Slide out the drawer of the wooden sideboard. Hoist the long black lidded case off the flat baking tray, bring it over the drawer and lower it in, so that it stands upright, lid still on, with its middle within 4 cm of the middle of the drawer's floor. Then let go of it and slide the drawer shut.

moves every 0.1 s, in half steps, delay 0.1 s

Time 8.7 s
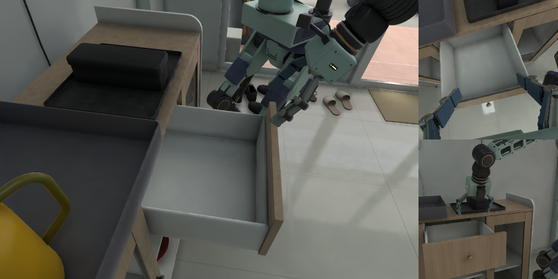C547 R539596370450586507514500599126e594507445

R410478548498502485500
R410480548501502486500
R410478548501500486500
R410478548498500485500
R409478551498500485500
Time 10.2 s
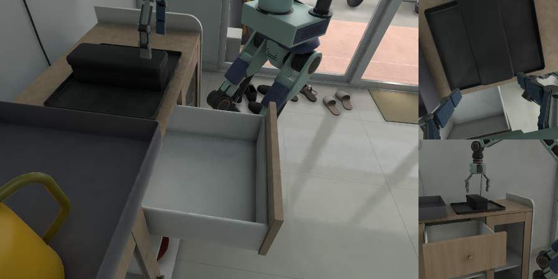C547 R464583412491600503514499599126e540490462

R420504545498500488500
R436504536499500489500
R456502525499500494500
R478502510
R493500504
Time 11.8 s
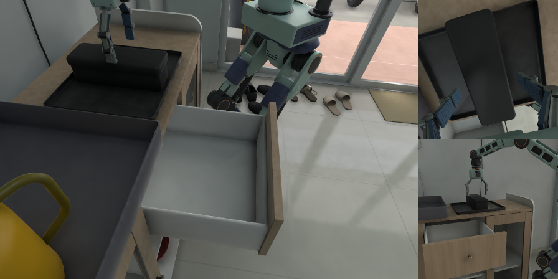C547 R441595422501600501515499599126e517505462

R486572499
R489556501
R494538501
R500524500
R503512501
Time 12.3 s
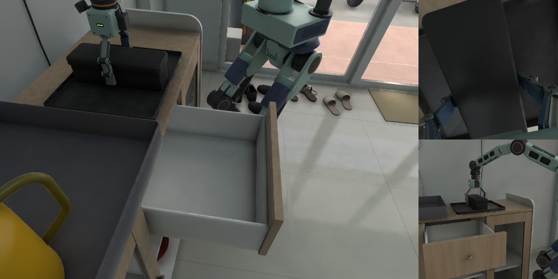C547 R438611422501600501515499599126e512514459

R500504500
hold
R500500500500500500460
R500500500500500500460
R500500500500500500460
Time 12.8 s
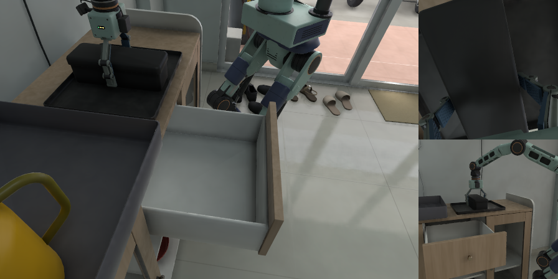C547 R438612422500600500515500599122e512514459

R500500500500500500460
R500500500500500500460
R500500500500500500490
R500500500500500500490
R500500500500500500490
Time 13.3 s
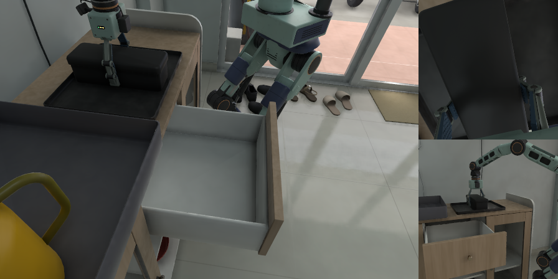C547 R438612422500600500515500599096e512514459

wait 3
R500494500
R500486500
R500470500
R500454500
R500448500
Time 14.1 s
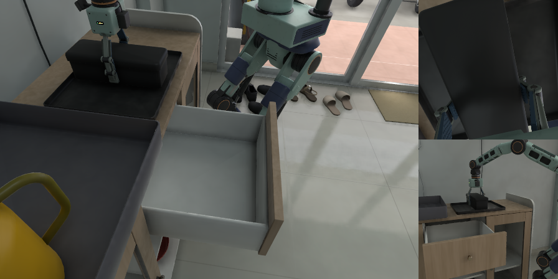C547 R438608422500600500515500599096e512513460

R500450500
R500462500
R500476500
R500490500
hold
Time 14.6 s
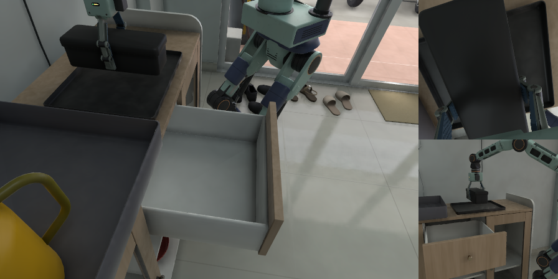C547 R438599422500600500515500599096e514509461

hold
R508492493500494500500
R517484486500486500500
R531474473500476500500
R540470466500470500500
R547470462500466500500
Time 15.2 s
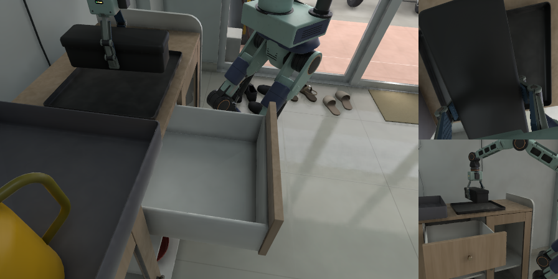C547 R441596418500600500504500600096e516507461

R549472461499464498500
R549476461499466498500
R552480457500466500500
R552484457500464500500
R552490457500464500500e526494485
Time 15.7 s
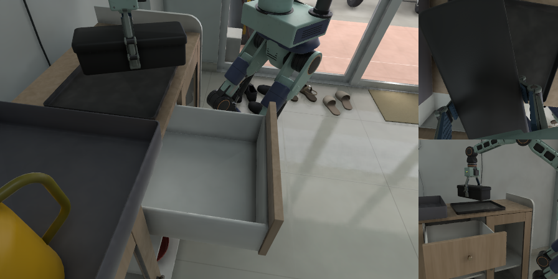C547 R455589407500600500471500596096e523502460

R550494458500466500500e526496485
R553494456500466500500e523496487
R553496459500464500500e521498488
R553498459499464498500
R553500459499464498500
